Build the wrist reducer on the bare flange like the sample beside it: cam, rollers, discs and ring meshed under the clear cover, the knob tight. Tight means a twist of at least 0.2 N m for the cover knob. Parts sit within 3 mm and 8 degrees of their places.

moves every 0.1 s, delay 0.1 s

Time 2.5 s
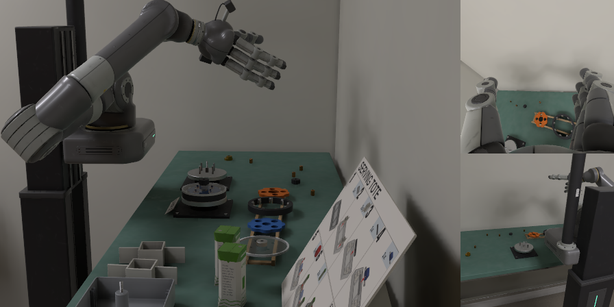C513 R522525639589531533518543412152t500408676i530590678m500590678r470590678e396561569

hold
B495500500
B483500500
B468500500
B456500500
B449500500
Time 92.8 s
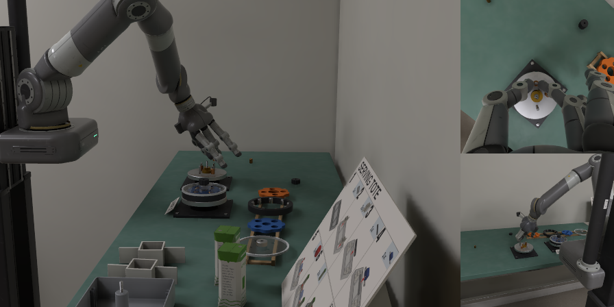C513 R487607722543588520555492417006t500482676i530599675m500511678r470598675e443488630

hold
R500500500
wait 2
R499502500
R498503499
hold
R499502500
R500503500
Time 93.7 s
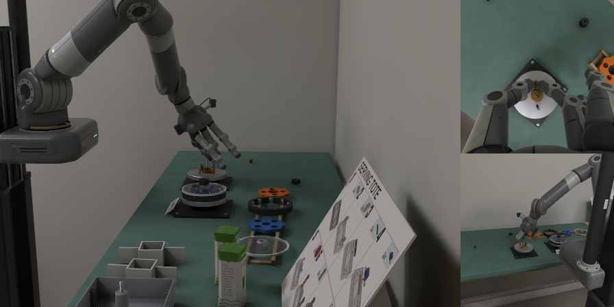C513 R487608722543588520554493416006t500482676i530599675m500511678r470598675e443488630

R500504500
R500506499
R500507498e505508496
R500507499
R500508500t500505498i500500499m500491496r500499500
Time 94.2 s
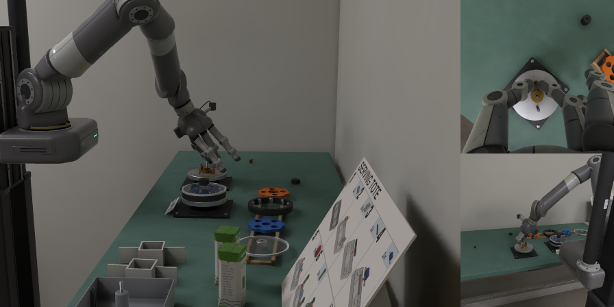C513 R487611722543588520554493416006t500482676i530599675m500511678r470598675e445492629

R500508500t500503499i500502498m500494497r500501499
R500507500i500504497r500504497
R499506500i500506497r500507496
R500504500i500505497r500506497
Ri500504498r500505497
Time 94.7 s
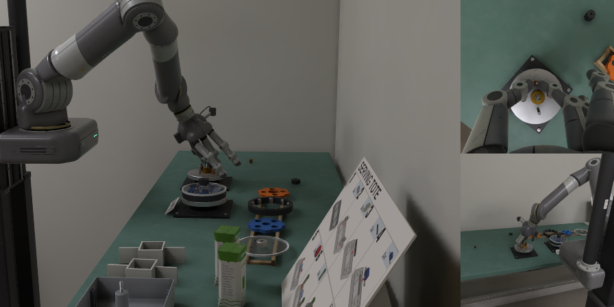C513 R486614722543588520554493416007t500482676i530603672m500512678r470602672e448494629

Rt500504499i500502499m500491497r500502499
R500501500500500500500t500505499i500499501m500490496r500499501
Rt500505498i500495503m500489495r500495503
Rt500506498i500494503m500488495r500493503
Rt500507497i500495503m500487494r500494503
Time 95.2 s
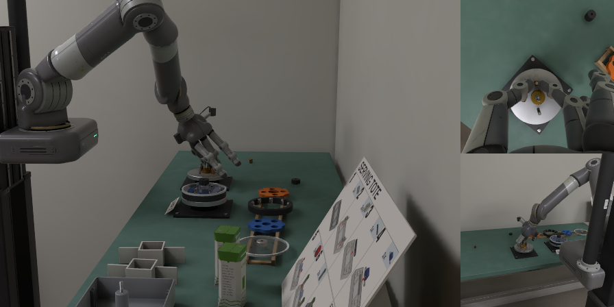C513 R486615722543588521554493416006t500482676i530602673m500511678r470601673e447494629

Rt500505499i500497501m500490496
R500502500t500502500i500501499m500496499r500502499
Rt500499500i500503498m500501500r500504498
Rt500497500m500502500
R500501500t500495500m500503499
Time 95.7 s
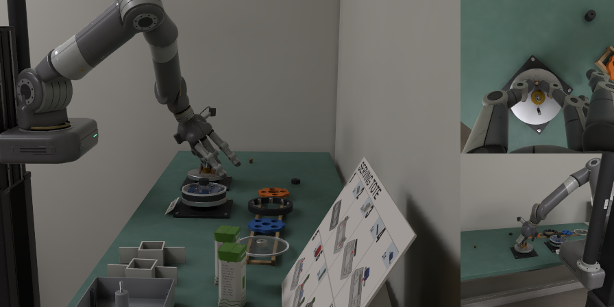C513 R486615722543588521555493416008t500482675i530601673m500513678r470601673e448494629

R500495500t500494500i500501500m500504499
R501487502t500490501i500511494m500509500r500511493
R505481509500499500500t500495500i500515491r500515490e494489504
R510480519500498500500t500499500i500515489r500515490e499492510
R516485532500497500500t500501500i500510492r500511492e508500520
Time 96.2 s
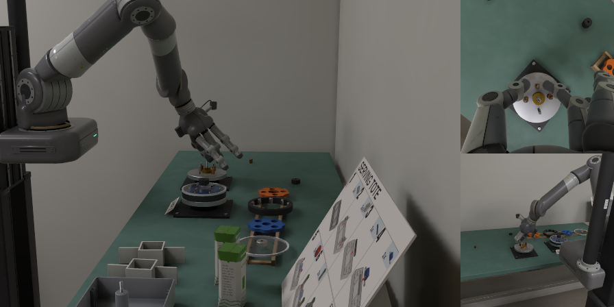C513 R489607726543588521556493417025t500474676i530617664m500522678r470615664e445490632

R520492541500496500500r500508494e517508527
R522498545500496500500r500505495e522515530
R523502546500496500500i500505496r500503497e523519532
R522505546500496500500i500505496r500502498e522522532
R522506545500496500500i500505496e520524532
